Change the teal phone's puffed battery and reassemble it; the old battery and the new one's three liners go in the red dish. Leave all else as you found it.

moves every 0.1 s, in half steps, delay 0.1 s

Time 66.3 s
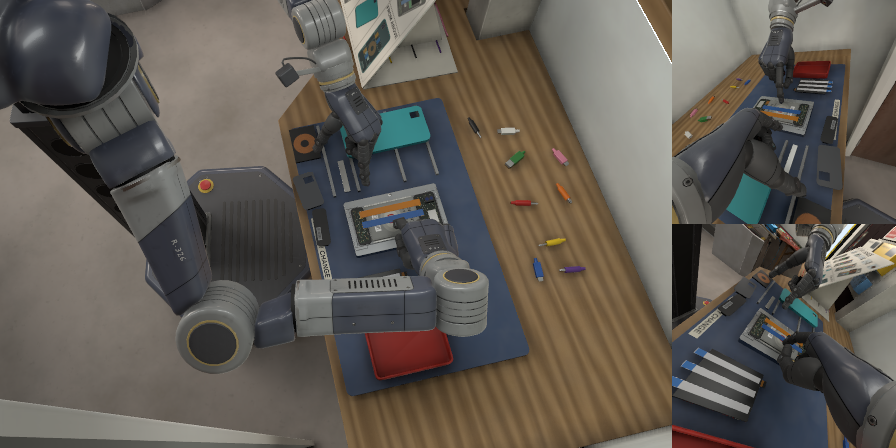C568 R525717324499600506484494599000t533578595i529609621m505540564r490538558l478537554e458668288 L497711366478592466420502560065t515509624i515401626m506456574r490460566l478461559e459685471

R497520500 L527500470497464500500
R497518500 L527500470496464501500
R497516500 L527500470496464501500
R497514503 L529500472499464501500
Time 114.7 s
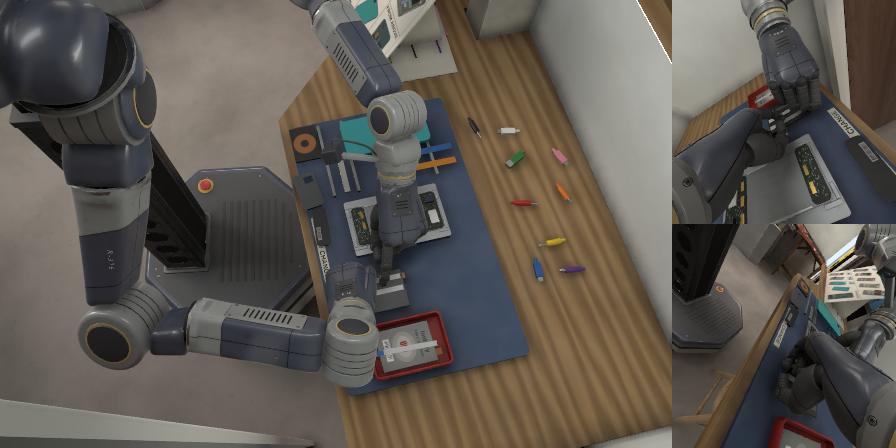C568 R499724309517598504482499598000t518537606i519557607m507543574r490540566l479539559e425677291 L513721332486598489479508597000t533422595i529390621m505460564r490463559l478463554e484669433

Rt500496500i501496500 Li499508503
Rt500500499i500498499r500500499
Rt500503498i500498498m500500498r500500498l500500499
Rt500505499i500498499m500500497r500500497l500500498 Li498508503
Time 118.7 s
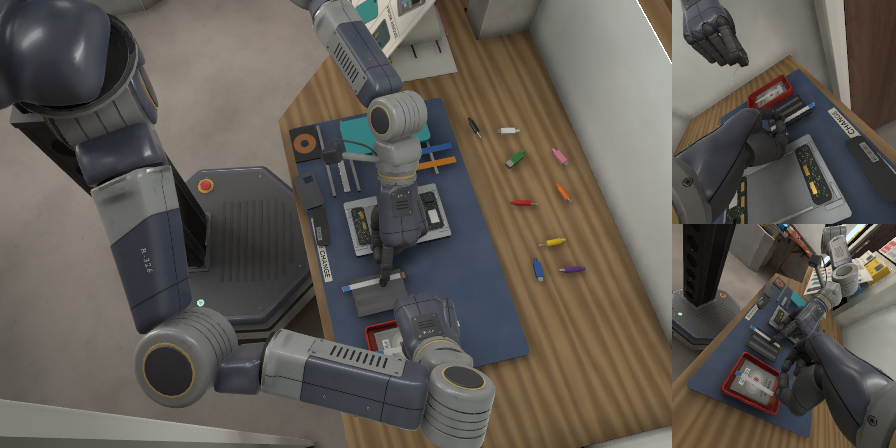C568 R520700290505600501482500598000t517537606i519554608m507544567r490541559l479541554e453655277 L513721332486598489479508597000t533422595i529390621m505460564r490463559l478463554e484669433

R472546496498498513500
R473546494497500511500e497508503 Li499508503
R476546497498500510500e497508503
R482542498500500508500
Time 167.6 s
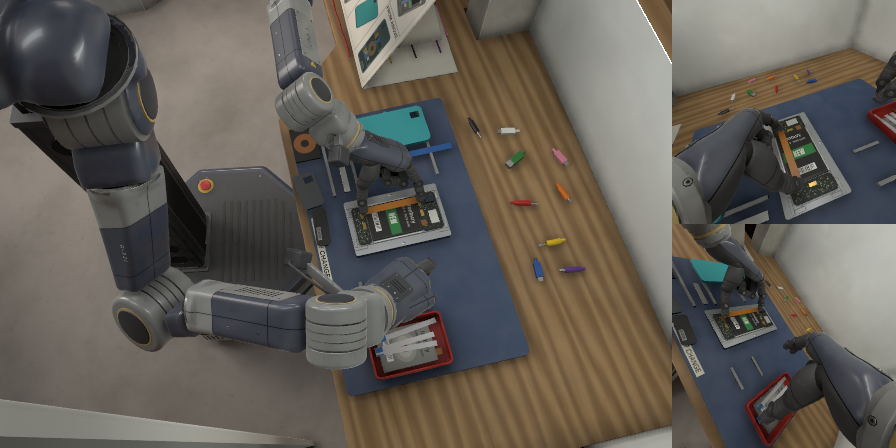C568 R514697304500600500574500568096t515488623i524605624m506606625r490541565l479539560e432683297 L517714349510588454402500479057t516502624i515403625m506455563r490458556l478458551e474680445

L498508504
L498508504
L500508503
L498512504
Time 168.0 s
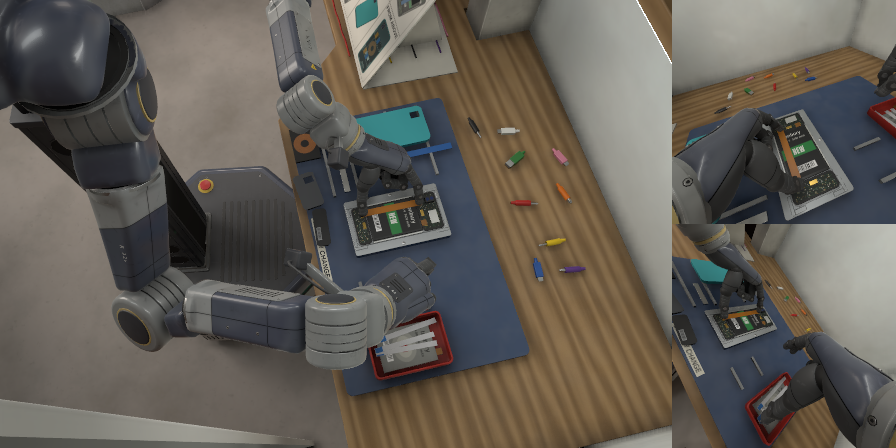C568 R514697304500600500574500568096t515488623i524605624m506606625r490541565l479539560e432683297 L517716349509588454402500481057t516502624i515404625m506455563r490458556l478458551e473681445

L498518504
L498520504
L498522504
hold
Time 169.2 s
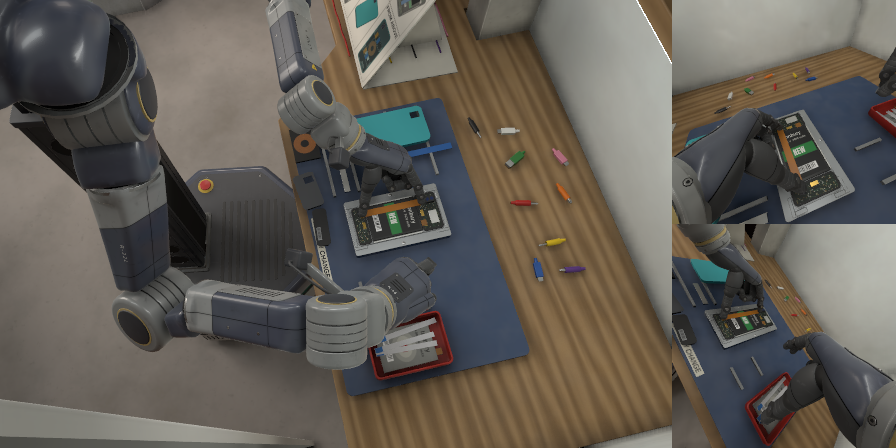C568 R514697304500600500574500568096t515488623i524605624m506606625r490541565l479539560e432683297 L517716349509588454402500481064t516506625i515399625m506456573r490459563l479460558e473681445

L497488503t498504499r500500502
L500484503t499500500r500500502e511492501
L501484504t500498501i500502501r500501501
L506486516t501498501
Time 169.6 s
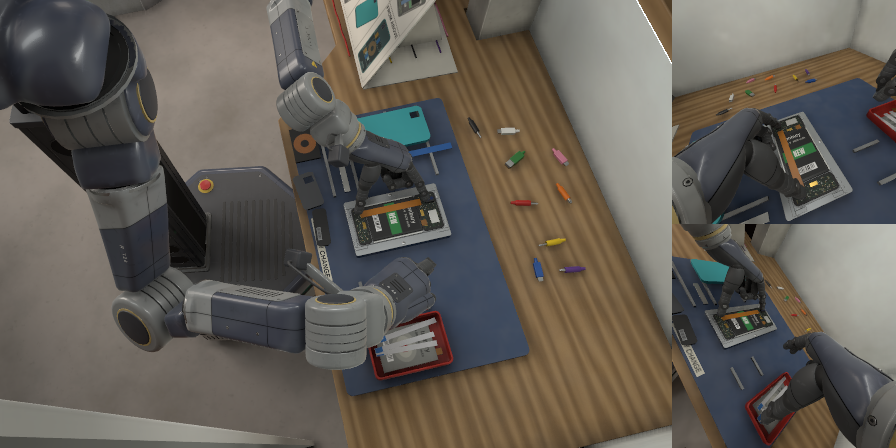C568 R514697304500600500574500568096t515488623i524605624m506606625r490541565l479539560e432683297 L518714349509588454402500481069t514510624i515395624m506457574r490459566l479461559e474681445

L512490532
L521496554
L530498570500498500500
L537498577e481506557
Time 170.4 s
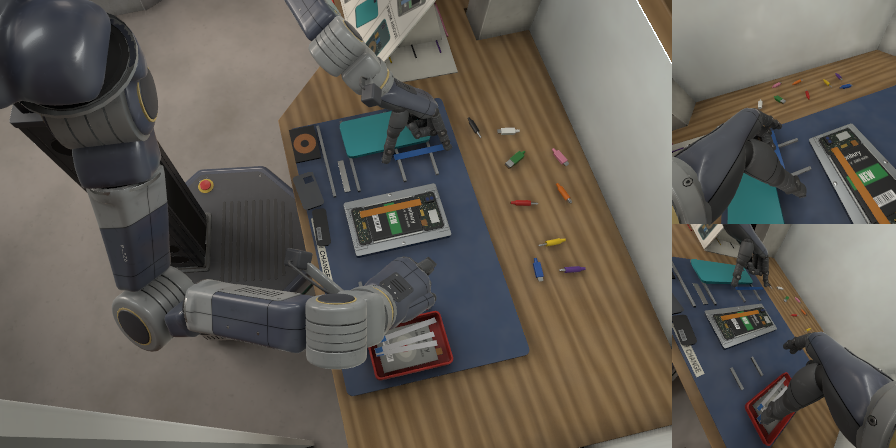C568 R514697304500600500574500568096t515488623i524605624m506606625r490541565l479539560e432683297 L530712375510588454402500480066t515509624i515398625m506457574r490460566l479461559e468683463

L505524517
L500518506
hold
hold
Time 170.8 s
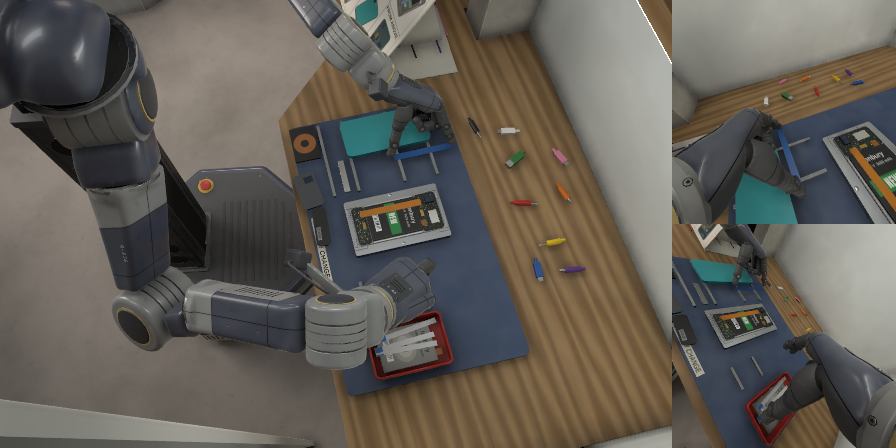C568 R514697304500600500574500568096t515488623i524605624m506606625r490541565l479539560e432683298 L532716378510588454402500479066t515509624i515398625m506457574r490460566l479461559e465684466

L499498501
L499500501
L503508503
L507516505
L504516504
L500512503
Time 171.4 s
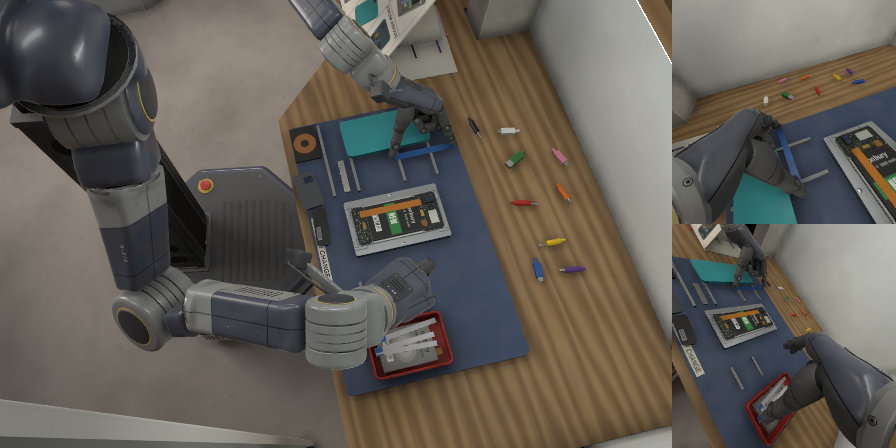C568 R514697304500600500574500568096t515488623i524605624m506606625r490541565l479539560e432683297 L533718379510588454402500479066t515509624i515398625m506457574r490460566l479461559e464684466

hold
hold
Lt499499500i500501500
hold
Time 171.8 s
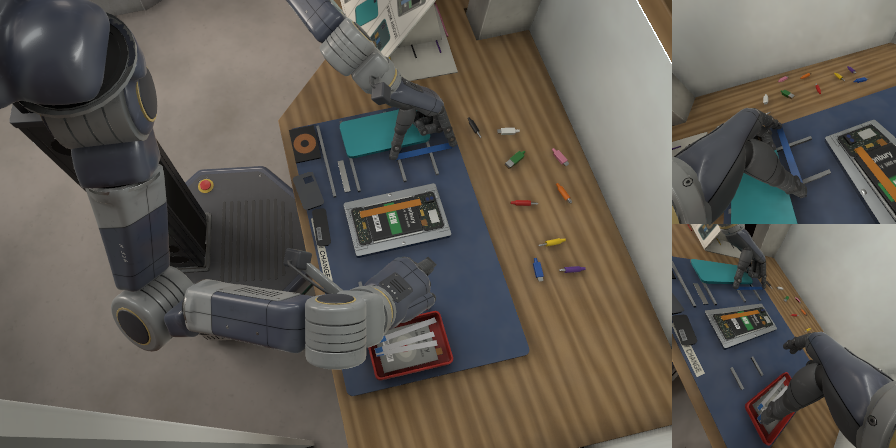C568 R514697304500600500574500568096t515488623i524605624m506606625r490541565l479539560e432683297 L533720379510588454402500479067t516509624i515398625m506457574r490460566l479461559e464684466

Lt499495500i500504500
L499502501t499488501i500508501
Lt499493501i500508501
Lt499493501i500508501
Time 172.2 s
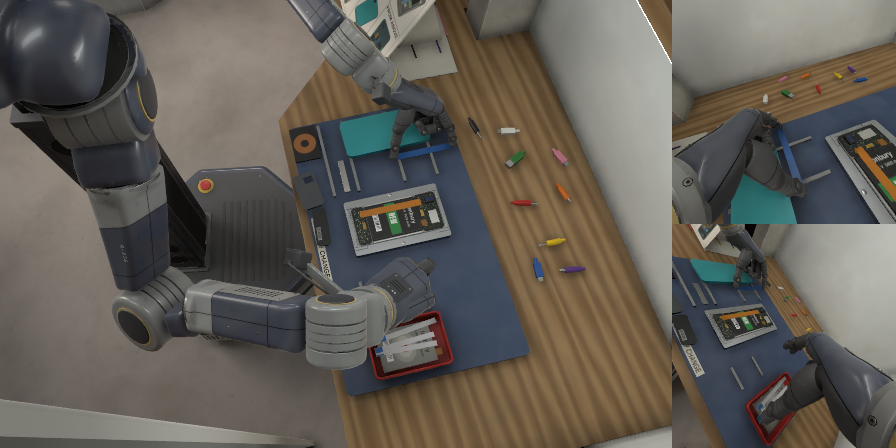C568 R514697304500600500574500568096t515488623i524605624m506606625r490541565l479539560e432683297 L533720379510588454402500479063t516506624i515400625m506457574r490460566l479461559e464684466

Lt499495500i500507500
Li500506500
Lt499495500i500502500
Lt499495501i500507501
Lt499489502i500512502m500500498r500499498l500500498
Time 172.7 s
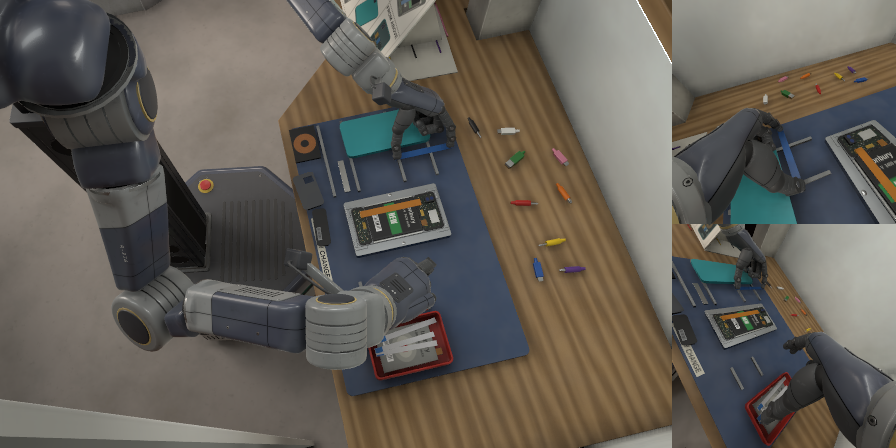C568 R514697304500600500574500568096t515488623i524605624m506606625r490541565l479539560e432683297 L533720379510588454402500479058t516503624i515404624m506457574r490460566l479461559e464684466

Lt499484502i500517502m500500497r500500497l501500497
Li500517501m500500497r500500497
Lm500500497r500500497l501499497
Lm500500497r500500497
Lm500500497r500500497l500500498
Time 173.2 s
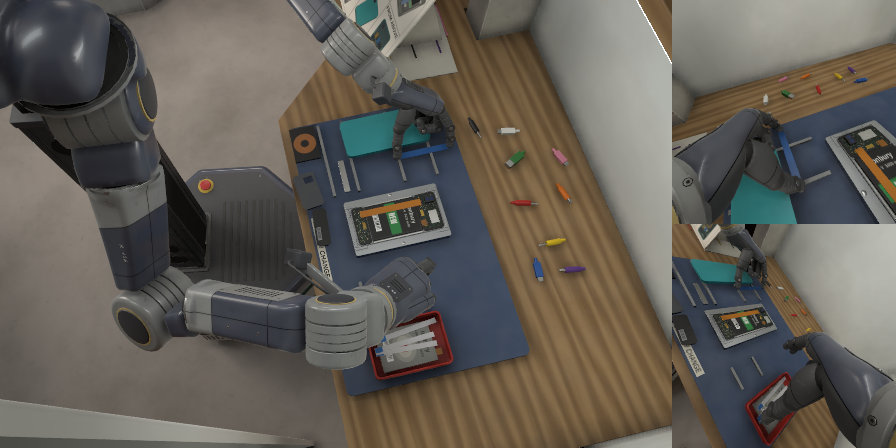C568 R514697304500600500574500568096t515488623i524605624m506606625r490541565l479539560e432683297 L534719379510588454402500479057t516503625i515405625m506457570r490460562l479460556e464684466

Lm500500497r500500497l500500498
hold
Lm500500497r500499497l500499498
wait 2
L496500501m500499498r499499499l500499499
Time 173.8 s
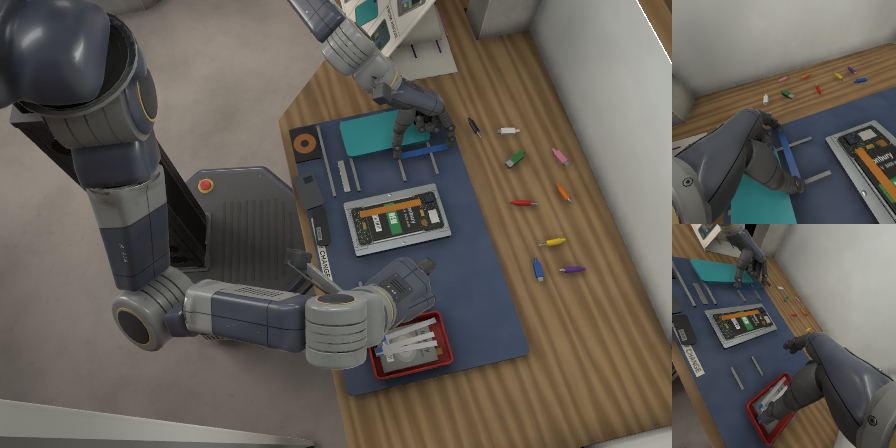C568 R514697304500600500574500568096t515488623i524605624m506606625r490541565l479539560e432683297 L534719379510588454402500479058t516503625i515405625m506457565r490459557l479459552e464684466

L496498501
L499494501
L499488501t500484501m500499499r500498499
L497472500
L493458493e521488497
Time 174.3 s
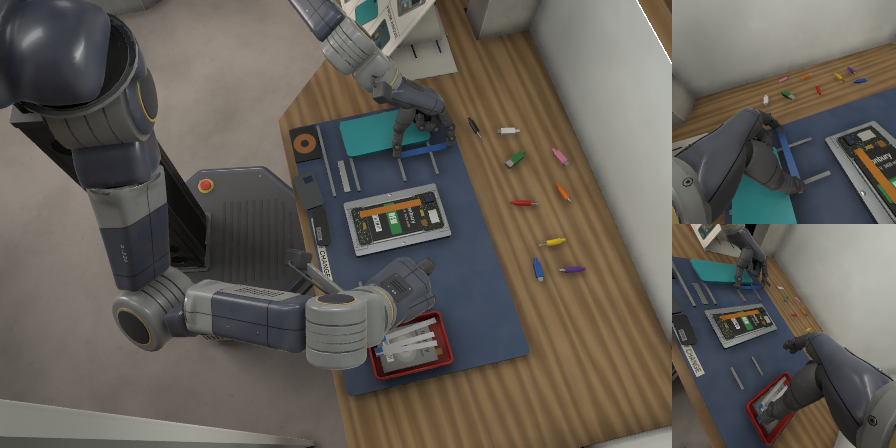C568 R514697304500600500574500568096t515488623i524605624m506606625r490541565l479539560e432683297 L533718379510588454402500479058t515503624i515405625m506455563r490458556l478459551e464684466

L481466463e530488479
L469482432e532490455
L460494413e533490438
L457496407e532488431
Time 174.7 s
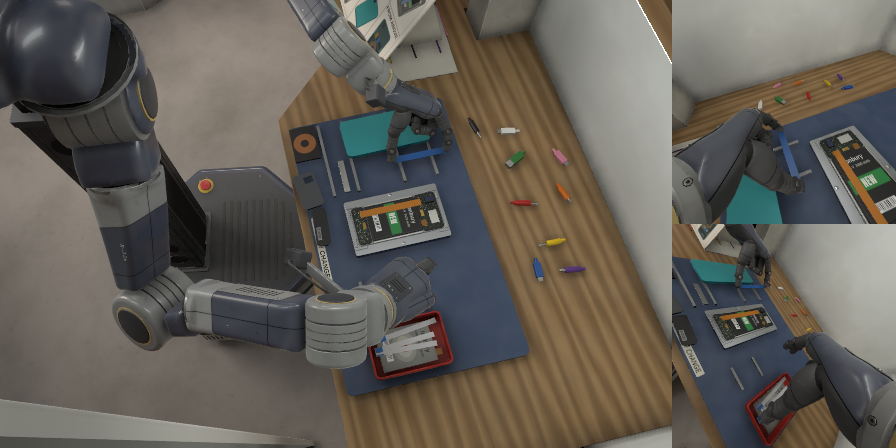C568 R514697304500600500574500568096t515488623i524605624m506606625r490541565l479539560e432683297 L530712370510588454402500479059t515503624i515405625m506455563r490457556l478459551e470682461

L456498408e528486427
L460498416e524484428
L468506437e513488446
L480510462
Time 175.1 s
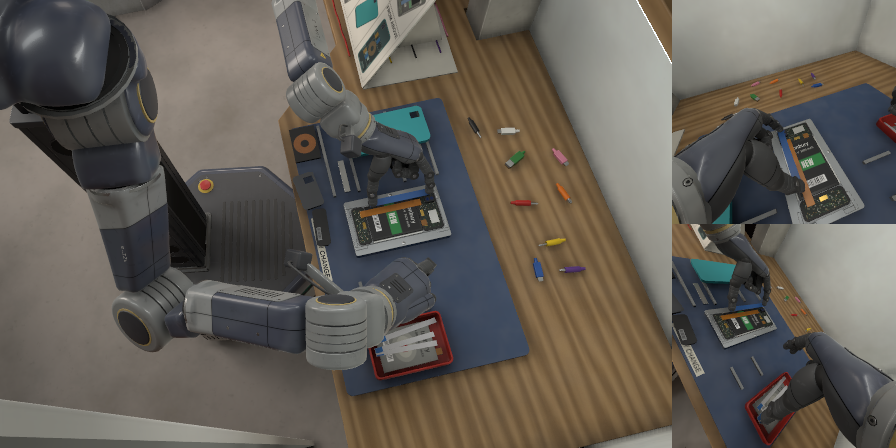C568 R514697303500600500574500568096t515488623i524605624m506606625r490541565l479539560e432683297 L521712350510588455402500479059t515503624i515405625m506455563r490457556l478459551e476679445

L490508482
hold
hold
hold
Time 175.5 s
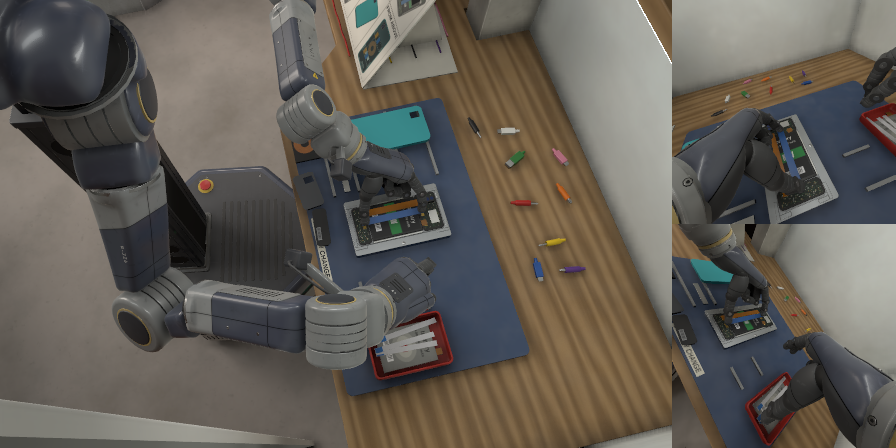C568 R514697304500600500574500568096t515488623i524605624m506606625r490541565l479539560e432683297 L518714344510588454402500479059t515503624i515405625m506455563r490457556l478459551e476678440

L500504503500502500500
L504510502
L504510502500502500500
L499508501
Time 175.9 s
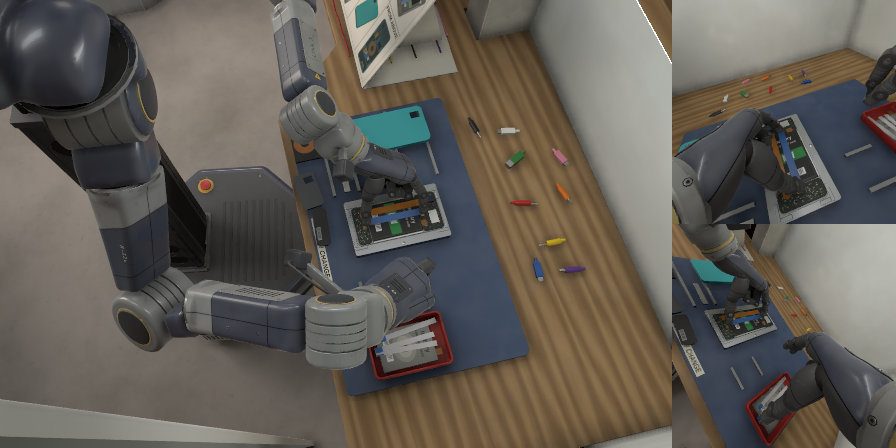C568 R514697304500600500574500568096t515488623i524605624m506606625r490541565l479539560e432683297 L519715344510588454402500480059t515503624i515405625m506455563r490457556l478459551e476678440

L497508503
L498508504
L497512505
L497516505
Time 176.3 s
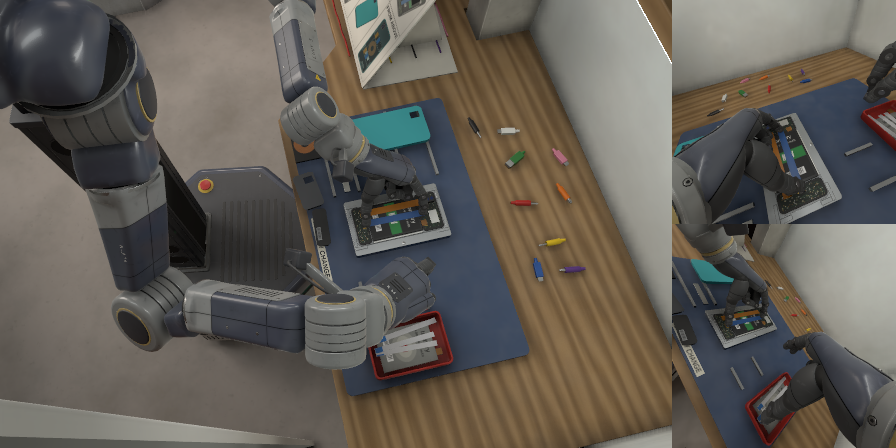C568 R514697304500600500574500568096t515488623i524605624m506606625r490541565l479539560e432683297 L519716344510588454402500480059t516504624i515406625m506455563r490457556l478459551e476679441

L498520504
L498522504
hold
L497520503
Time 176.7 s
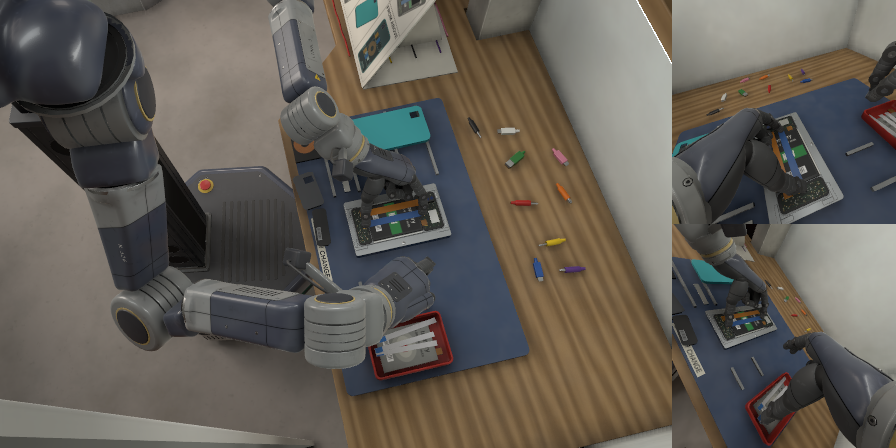C568 R514697304500600500574500568096t515488623i524605624m506606625r490541565l479539560e432683297 L519717345510588453402501481059t518505624i516407625m506455563r490457556l478459551e475679441

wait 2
L497514503t497484501i499513501m500500501r500500501
L497508500t497492502i499504502m500501505r500501502l500500502
L497504500t497500501i499495501m500503508r500501505l501503505
L499500501t497503500i499492499m500501507r500502505l500502504
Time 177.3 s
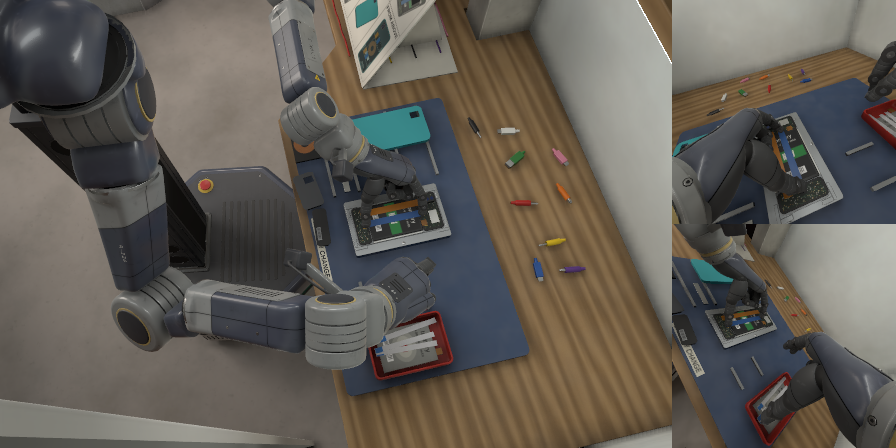C568 R514697304500600500574500568096t515488623i524605624m506606625r490541565l479539560e433683297 L519717345510588454402501480059t517505624i516407626m506456566r490457557l478459552e475679441

L499498501t498504499i500490498m500500506l500501503
L499496499t498505499i500492498m500499504r500500502l500500502
L497494500t498504499i500493498m500500503r500500502
L497490503i500498499r500500502l501500502
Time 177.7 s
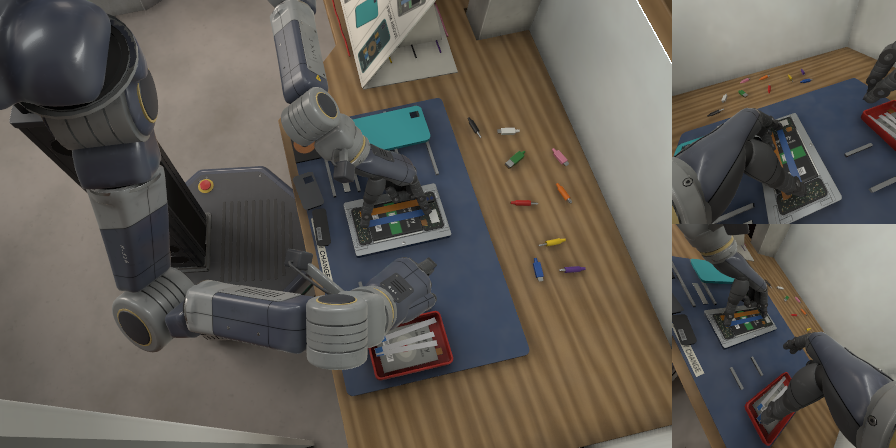C568 R514697303500600500574500568096t515488623i524605624m506606625r490541565l479539560e432683297 L519716344509588454402500480067t515509624i515398625m506456573r490459562l478461557e476679440

L497484503t500499500i500501500r500500502
L497482503r500500502l501500502e510492499
L499488501
Lr500501501l500500501
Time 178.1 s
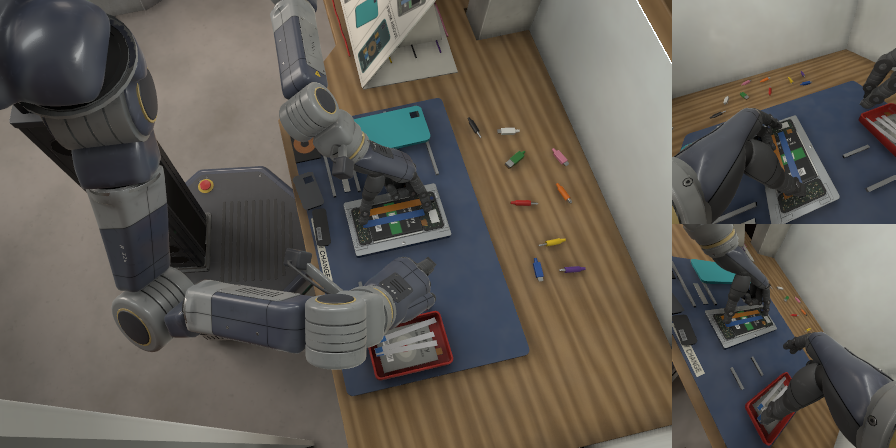C568 R514697304500600500574500568096t515488623i524605624m506606625r490541565l479539560e432683297 L519713344509588454402500480066t515508624i515398625m506457574r490459565l479461559e477678440

Lr500501501
hold
L497498503t500494501i499507501
L494496505500506500500t500486501i499515501
L490494509501514499500t500487500
L488496513503524497500t500490500i500510500
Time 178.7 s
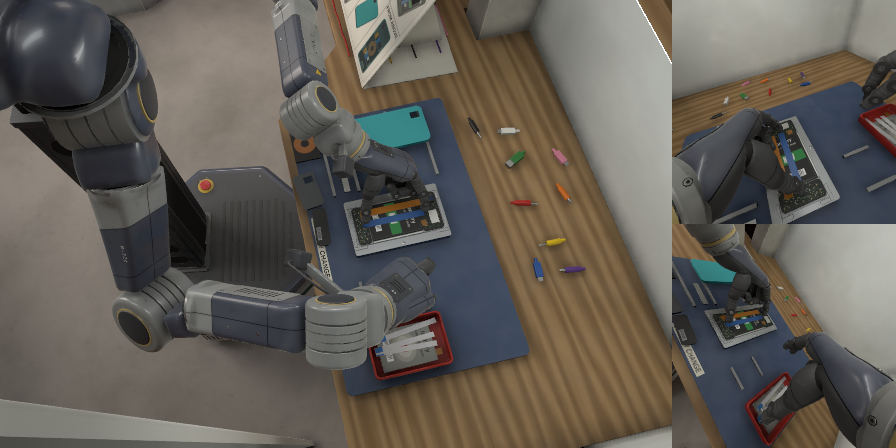C568 R514697303500600500574500568096t515488623i524605624m506606625r490541565l479539560e432683297 L519713345508588454402500482056t515502625i515406626m506457574r490460566l479461560e477678441

L488498516503530497500t500491500i500508500
L483498517503534497500t500491500i501509500m500500499r500500499l500500499
L482498519503536497500t500499500i500501500m500499500r500500501l501500500e500496545
L482498519503536497500t500500499i500503500m500500501r500500501e505490544
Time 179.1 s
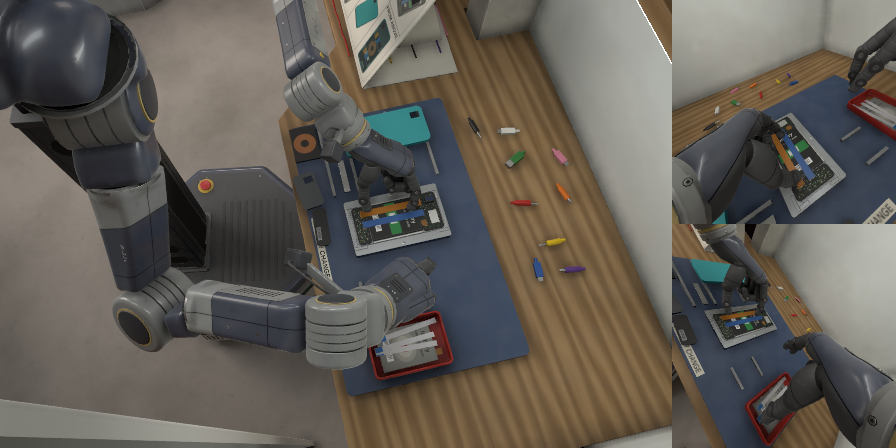C568 R514697304500600500574500568096t515488623i524605624m506606625r490541565l479539560e432683297 L516712348500590456400502503036t515489625i515419626m506457574r490460566l479461559e476679449

L483498517503536497500t500500499i500499500m500500501r500500501l500500501e508488542
L483498517504534499500t500498500e508486539
L483498520504534499500e512480538
L482498519503536497500
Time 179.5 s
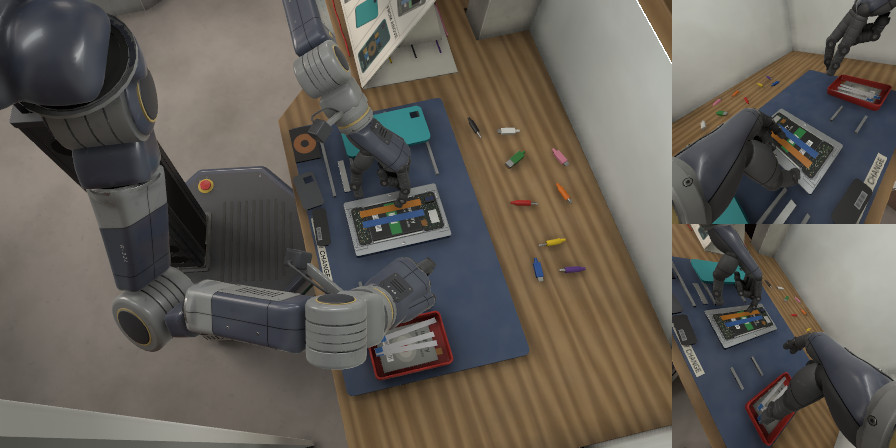C568 R514697304500600500574500568096t515488623i524605624m506606625r490541565l479539560e432683297 L512712352491591459405504530035t515488624i515420626m506456575r490460566l479461560e477677458

L483498517501536499500
L483498517503536500500
L482498519504536499500
L482498519504536496500e527458524
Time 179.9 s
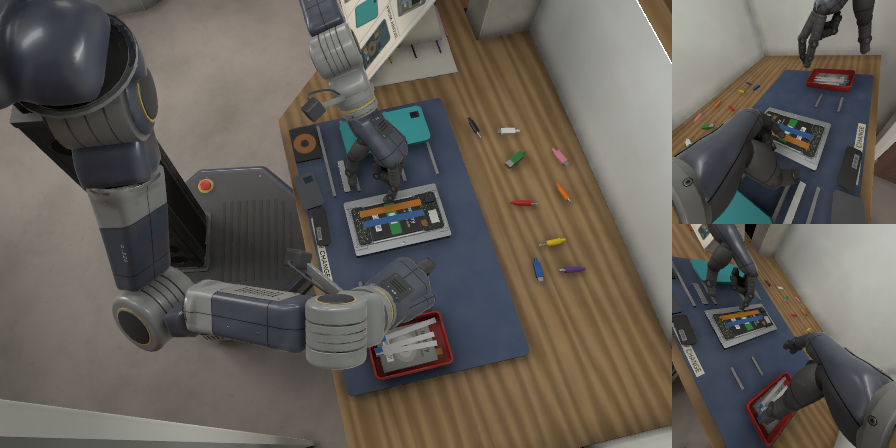C568 R514697304500600500574500568096t515488623i524605624m506606625r490541565l479539560e432683297 L508712355481592466417504555034t515487625i515419626m506456575r490460566l478461560e481671466

L482498516503536497500
L483498517504534499500
L482498519504536499500
L481500517503536497500
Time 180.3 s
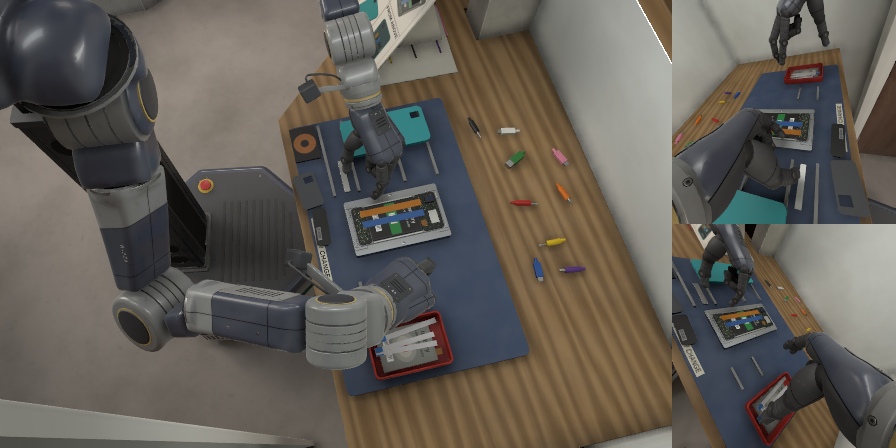C568 R514697304500600500574500568096t515488623i524605624m506606625r490541565l479539560e432683297 L504712359475594475435503576034t515487625i515419626m506456575r490460566l478461560e486662470

L482498516503536497500
L481498517504536499500e514476501
L481498517504536499500e510482499
L482502516501532499500e504494496
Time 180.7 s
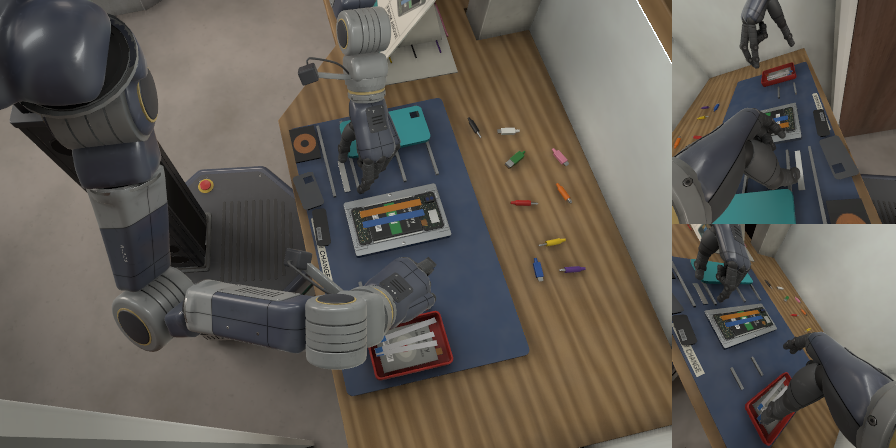C568 R514697304500600500574500568096t515488623i524605624m506606625r490541565l479539560e432683297 L500712363471595485458501591034t515487625i515419626m506456575r490460566l478461560e489657471

L482504513501528499500
L488518511501520499500
L494528505501510499500
L496520504
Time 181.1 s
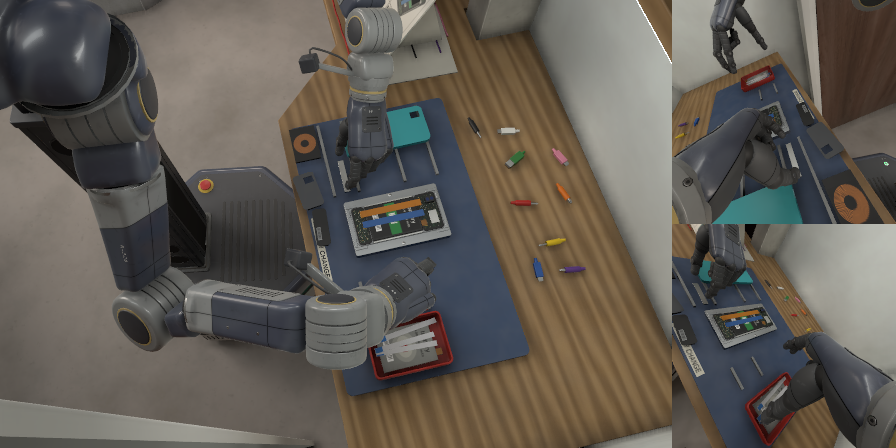C568 R514697304500600500574500568096t515488623i524605624m506606625r490541565l479539560e432683297 L497714366470595493477500597034t515487625i515419626m506456575r490460566l478461560e489656471

hold
L499500501
hold
L499500501
L500508503500502500500
